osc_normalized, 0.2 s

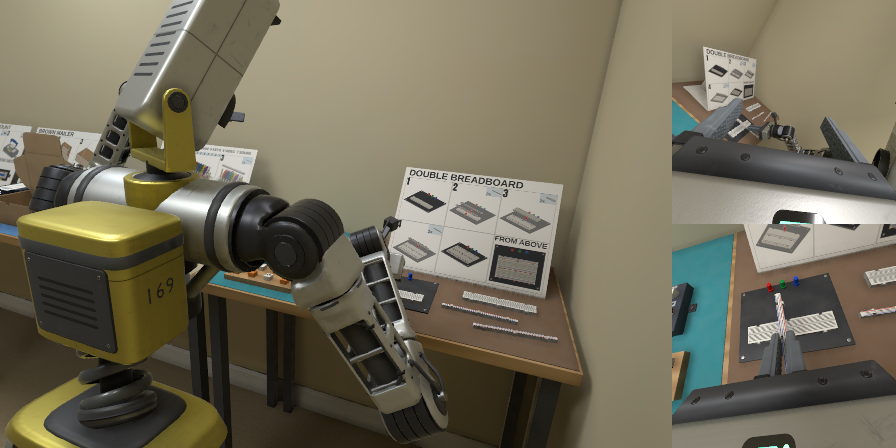R 441 -239 67, 76 2 -64, 3 -100 0, 8. L 366 106 431, 31 -95 -7, -85 -31 42, 110. Base. Camera -422 -450 473, 89 34 -30, 37 -93 4

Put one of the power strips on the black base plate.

[0.023, 0.008, -0.001, 0.005, 0.001, -0.149, 1.00, 0.000, 0.000, 0.000, 0.000, 0.000, 0.000, -1.00, 0.000, 0.000, 0.000]
